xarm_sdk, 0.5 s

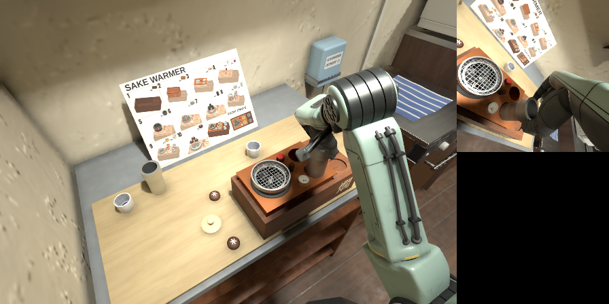R 151 -425 227, -39 -8 -92, 23 -97 -1, 32, tips 19 21 149, 19 91 150, 8 54 76, -13 52 68. Base. Camera 391 -29 651, -3 -69 -72, -99 11 -7
arm.set_servo_cartesian([151.3, -425.3, 226.7, -179.1, 23.5, 13.8])
arm.set_gripper_position(237)
arm.move_thumb(19.2, 21.2, 148.7)
arm.move_index(18.9, 90.6, 150.0)
arm.move_middle(8.0, 54.2, 76.2)
arm.move_ring(-13.3, 51.8, 67.6)
base.move(0.0, 0.0, 0.0)

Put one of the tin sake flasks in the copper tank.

arm.set_servo_cartesian([151.3, -424.4, 223.2, -179.4, 23.8, 28.6])
arm.set_gripper_position(125)
arm.move_thumb(20.8, 48.0, 143.6)
arm.move_index(22.7, 63.9, 144.2)
arm.move_middle(8.0, 53.6, 76.4)
arm.move_ring(-13.3, 51.2, 67.9)
